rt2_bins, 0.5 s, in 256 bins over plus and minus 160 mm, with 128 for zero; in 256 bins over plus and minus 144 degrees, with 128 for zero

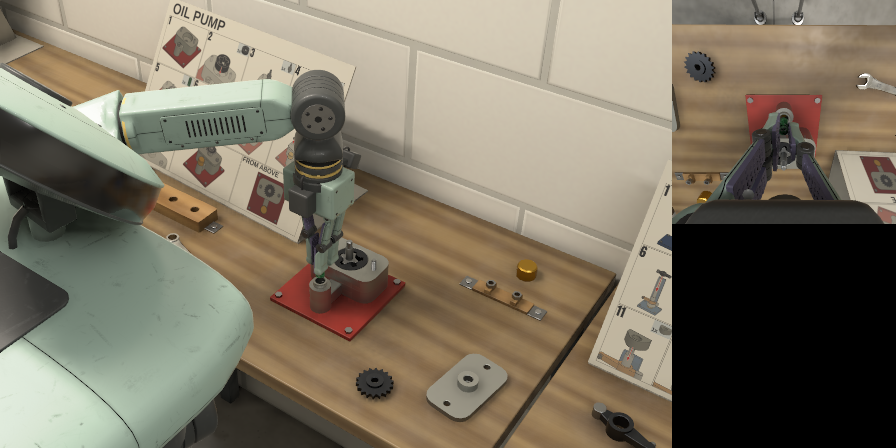R 590 42 109, 0 0 -100, 0 100 0, 10. Base. Camera -171 -540 914, 64 46 -62, 59 -81 0

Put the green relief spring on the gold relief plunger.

0 128 127 124 128 128 128 255 128 128 128
